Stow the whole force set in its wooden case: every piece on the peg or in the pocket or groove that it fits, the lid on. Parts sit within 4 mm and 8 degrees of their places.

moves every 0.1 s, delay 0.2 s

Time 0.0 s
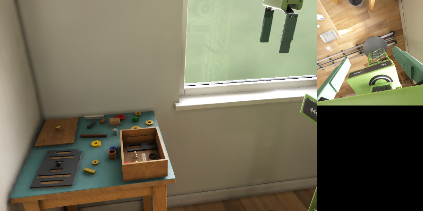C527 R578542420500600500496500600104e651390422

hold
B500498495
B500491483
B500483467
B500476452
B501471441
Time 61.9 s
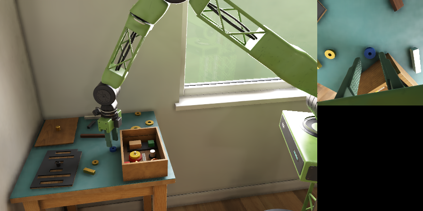C527 R454666480501600500536500593040e516506472

R500512500
R500509500
R500503500
hold
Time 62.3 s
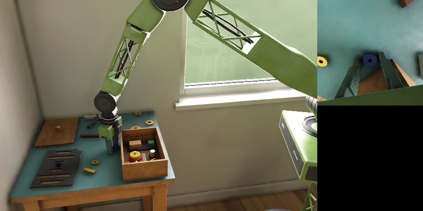C527 R454672480500600500536500593040e513510473

R500500500500500501479
hold
R500500500
hold
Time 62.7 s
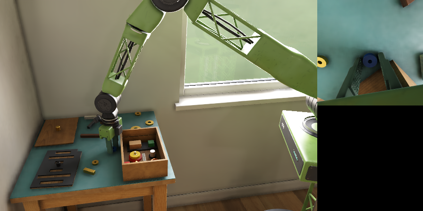C527 R454672480499600500536500593029e513509473

hold
hold
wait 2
R500490500
R500478500
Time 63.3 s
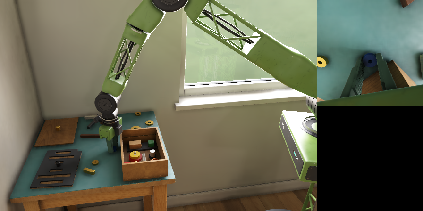C527 R454672480499600500536500593028e513510473

R501465500
R501460499
R503460498500501499500
R507464495500503499500
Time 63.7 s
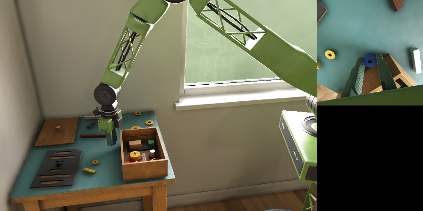C527 R454658480499600500536500593028e520500472

R515473490500504500500
R524480485500504500500
R530490480500505500500
R535499477500506499500
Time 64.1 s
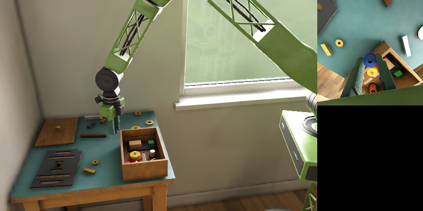C527 R461646476499600500541500591028e528489468

R535508478500506499500
R530517481500505500500
R522524486500504500500
R514528491500504499500
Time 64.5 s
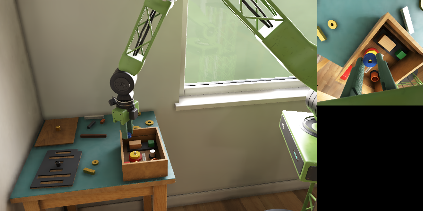C527 R475649466499600500549500587028e532484462

R506526496
R502520498
R501510500
hold
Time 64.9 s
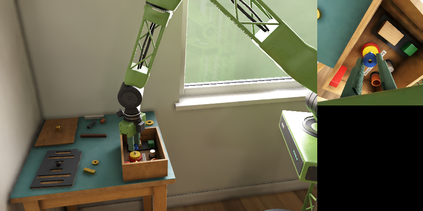C527 R479659463500600500552499586028e526491461

R500500500
hold
hold
R501502500
R501503500
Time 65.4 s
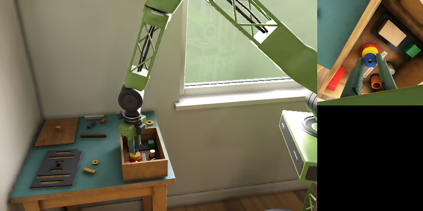C527 R479660463500600500552499586028e526491461

R500504500
R500504500
R500505500500500501500
R500505500
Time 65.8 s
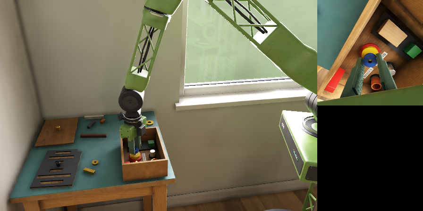C527 R479662463500600500552500586028e525492461

R500504500
R500504500
R500504500
R500505500
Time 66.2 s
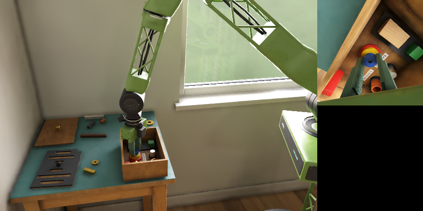C527 R479664463499600500552500586028e523494461

hold
hold
hold
R500500500
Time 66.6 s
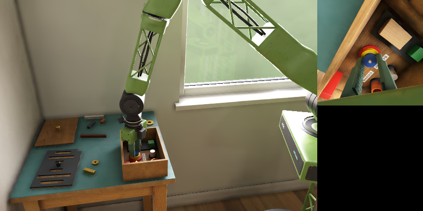C527 R479665463499600500552500586028e523495461

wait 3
R500500500500500500510
R500500500500500500508
hold
hold
R500496500
R500487501500501500500
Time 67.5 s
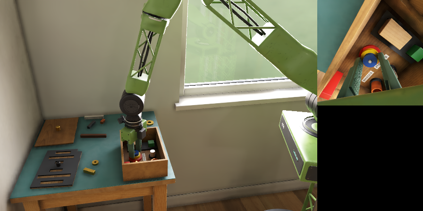C527 R479665463499600500552500586036e523495461

R500477504500503500500
R499471512500505500500
R498470522500507500500
R497474533500509500500
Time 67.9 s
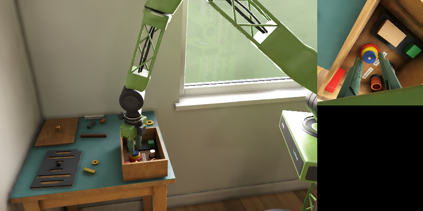C527 R479658465499600500554500584036e528488463

R497481541500511499524
R497489548500512499500
R496495551500512500500
R497500551500511500500
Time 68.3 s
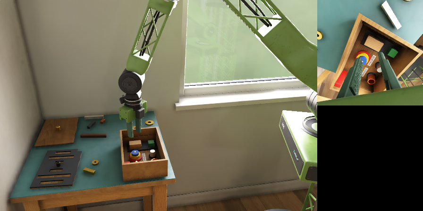C527 R478648481500600500566500575045e534483474

R496506550500511500500
R496511550500512500500
R497516547500512500500
R497521540501511501500
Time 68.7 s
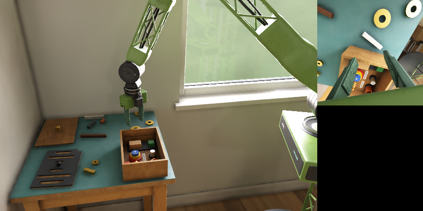C527 R477649503500600500579500562060e534487490

R497522531501509501500
R499521519500506500500
R500516509500504500500
R500508502
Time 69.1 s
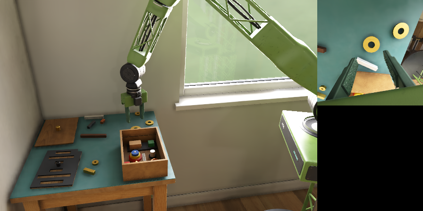C527 R476658519500600500587500549060e530495501

hold
hold
hold
R500510500
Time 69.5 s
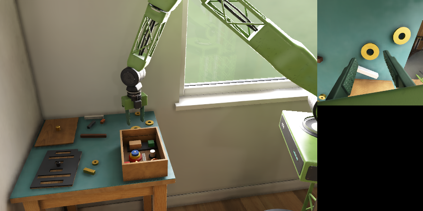C527 R476661521500600500588500547060e529497501

R500520500
R500522501
R500517500
R500511500
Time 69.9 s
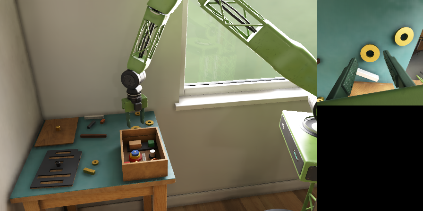C527 R476667521500600500588500547060e526501503

R500508500
R500504500
hold
hold
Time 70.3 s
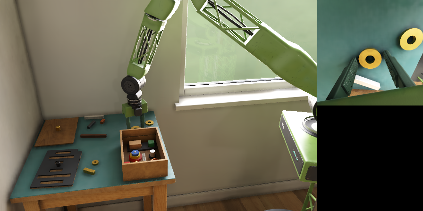C527 R476671521500600500588500547060e524504503

R500501500500500500479
hold
R500500500
hold
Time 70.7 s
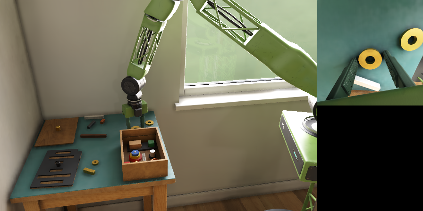C527 R476671521500600500588500547056e524504503

hold
hold
hold
hold
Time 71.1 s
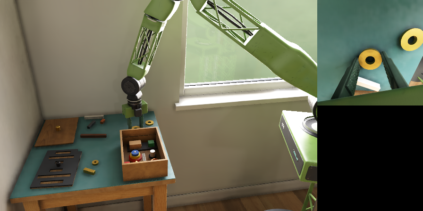C527 R476671521500600500588500547048e524504503

R500489499
R500478497500501500500
R502470490500503500500
R502467482500504500500
R503466471500504500500
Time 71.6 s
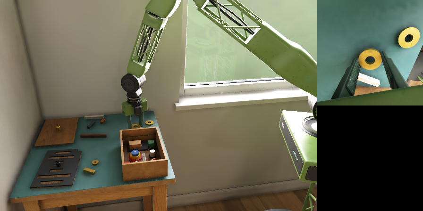C527 R476665519500600500589500546048e528498500

R503469463500505500500
R503475458500505499500
R504479455500505499500
R504483453500505500500
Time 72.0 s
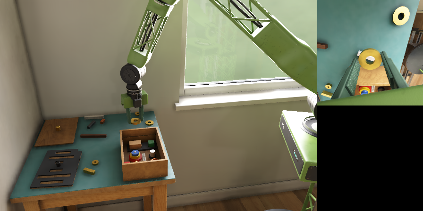C527 R477651506500600500592500539048e534487488

R505486452500505500500
R504490452499506500500
R504493451499506500500
R505497451500505500500
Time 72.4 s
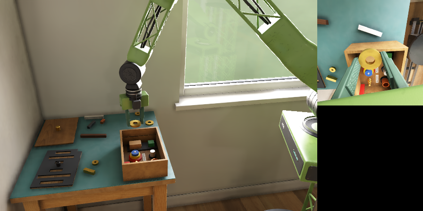C527 R479644485500600501595500532048e537480473

R505501451500505500500
R504508453499506500500
R504514456499506500500
R503519464500505500500
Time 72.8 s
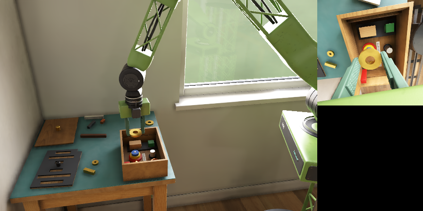C527 R480644463500600501597500523048e536480458

R502524474500504500500
R501531485
R500534494500501500500
R500529499500501500500
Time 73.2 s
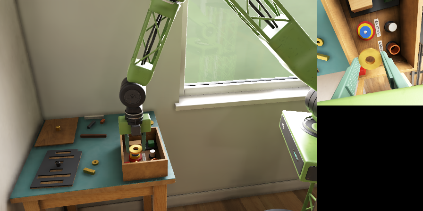C527 R481653449500600501599500516048e529487450

R501520500
R501510500
R500503500
hold
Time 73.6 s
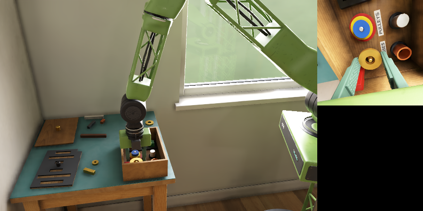C527 R481665448500600501599500515048e523494449

hold
hold
R500501500
R500503500
R500504500
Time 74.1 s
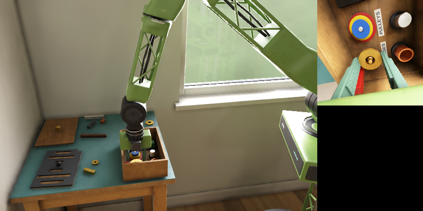C527 R481665448500600501599500515048e523494449

R501504500
R500504500
R500504500
R500504500
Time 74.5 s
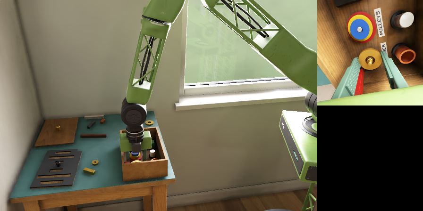C527 R481667448500600501599500515048e522495449

R500503500
R500503500
R500503500
R500502500
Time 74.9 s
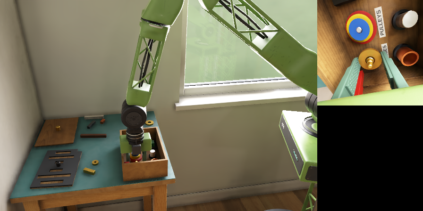C527 R481669448500600501599500515048e521497449

hold
hold
R500501500500500500510
R500501500500500500508
hold
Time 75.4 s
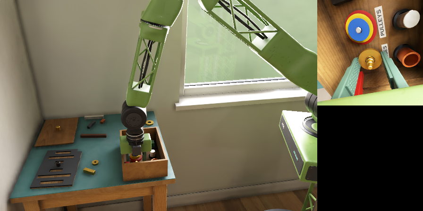C527 R481669448500600501599500515048e521497449

hold
R500495500
R500484500
R500474502
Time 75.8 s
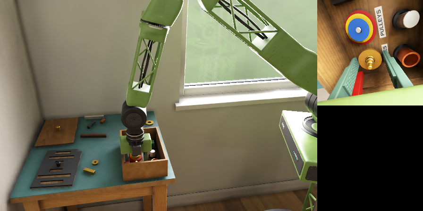C527 R481669448500600500599500515056e521497449

R501469504
R502472513
R503479527
R504485539
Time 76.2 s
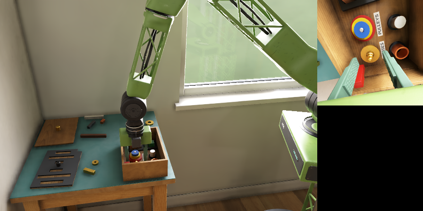C527 R482658449500600501599500516056e529487451

R505487547
R505488551500500500496
R505491552
R506493552
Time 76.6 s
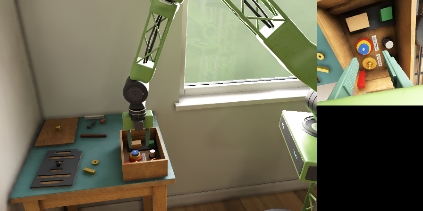C527 R484651467500600500599500515056e534482466

R506494553
R505495553
R505497553
R506500553
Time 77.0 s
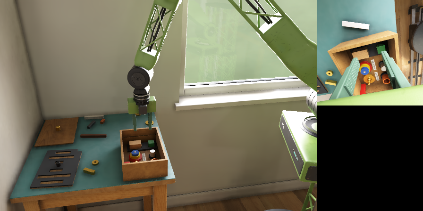C527 R487648491500600500599500515052e538481482

R506502553
R505506552
R506510551
R505516546
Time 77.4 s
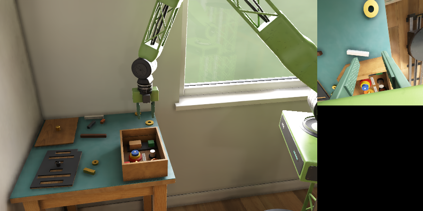C527 R490648517500600500599500515052e541483498

R504521538
R503523527
R502522515
R501516505
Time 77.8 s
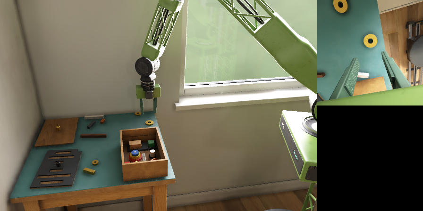C527 R492656533500600500599500515052e539490512

R499507501
hold
hold
hold
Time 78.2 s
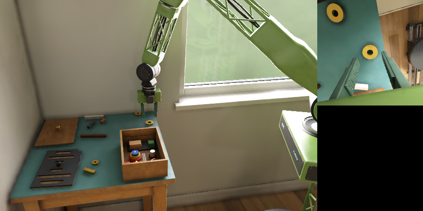C527 R492661536500600500599500515052e537493513

R501510500
R501520500
R500522500
R500517500
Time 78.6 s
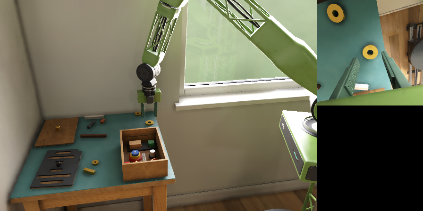C527 R493664536500600500599500515052e535497515

R500512500
R499509500
hold
R500501500
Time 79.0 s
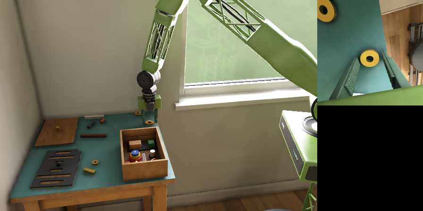C527 R493671536500600500599500515052e532501516

R500500500500500500479
R500500500
hold
hold
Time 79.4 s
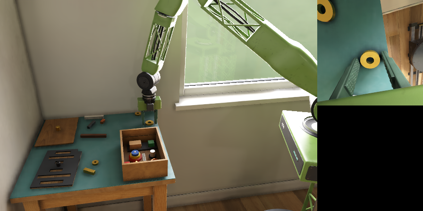C527 R492672536500600500599500515044e532501516

hold
hold
hold
hold
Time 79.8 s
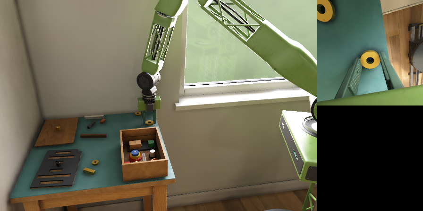C527 R493672536500600500599500515040e532501516

R500490497500501500500
R499479493
R498470482500501500500
R497469471499502500500
R497470462500503500500
R496474457500503500500
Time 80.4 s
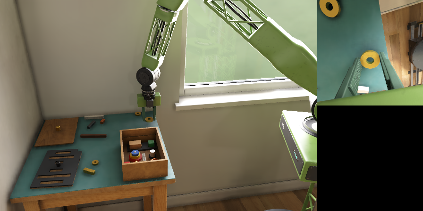C527 R492662530500600500599500514040e536492508

R494480453500502499500
R495483452499502499500
R495486451499503500500
R494488451
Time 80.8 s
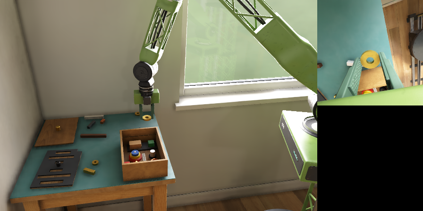C527 R489651510500600501600500510040e538484492

R494491450500502500500
R495494449500503500500
R495496449500503500500
R494499449499502500500
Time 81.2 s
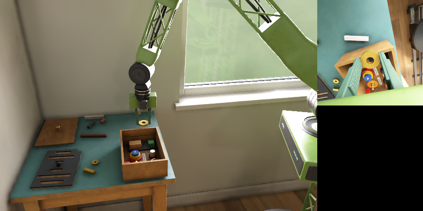C527 R486647488500600501600500506040e538480476

R494503449499502500500
R495506450500503500500
R495512453500503500500
R495518458499502500500
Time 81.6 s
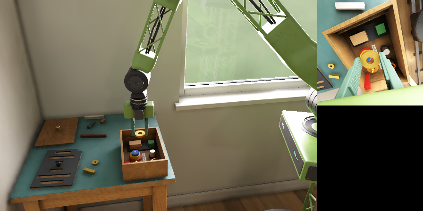C527 R484647465500600500600500502040e535481460

R496525470499502500500
R498528481500502500500
R499526491
R499520497
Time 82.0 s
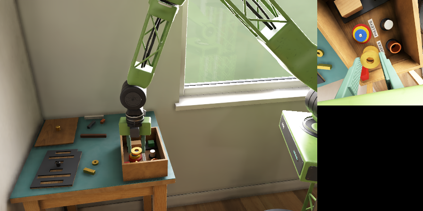C527 R482656449500600500600500498040e528488450

R500511500
hold
hold
hold
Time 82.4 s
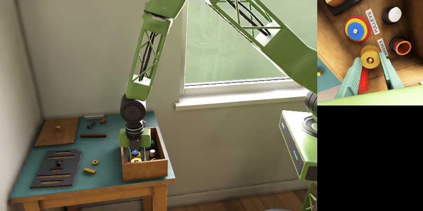C527 R481663448500600500600500498040e524493449

hold
R500501500
R500503500
R500504500
R501504500
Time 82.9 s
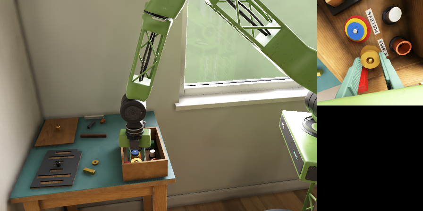C527 R481664448500600500600500498040e524493449

R501504500
R500505500
R500505500
R500504500
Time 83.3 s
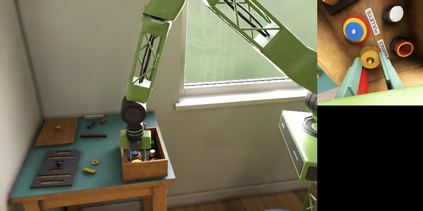C527 R482666448500600500600500498040e523495449

R500503500
R500504500
hold
R500500500
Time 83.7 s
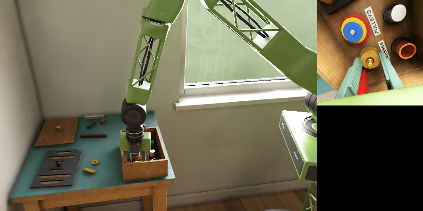C527 R482668448500600500600500498040e522496449

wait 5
R500500500500500500510
R500500500500500500508
hold
hold
